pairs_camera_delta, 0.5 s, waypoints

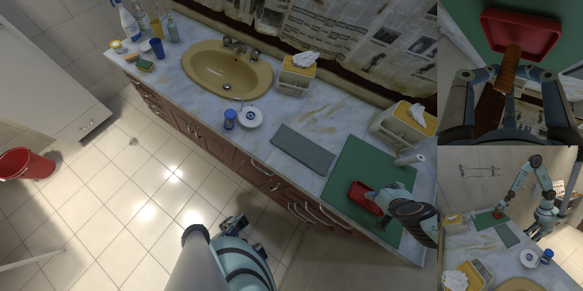R 618 181 544, 56 0 83, -47 -82 32, 31, tips 0 -27 146, 18 9 145, -20 10 145. Camera 671, 0 -38 -92

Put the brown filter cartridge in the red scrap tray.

position x=+2 y=+10 z=+20 rotation rx=+1.0 ry=-1.9 rz=+1.1 grip=-15 thumb thumb_x=+0 thumb_y=+13 thumb_z=-5 index index_x=-2 index_y=-5 index_z=-1 middle middle_x=+5 middle_y=-10 middle_z=-4
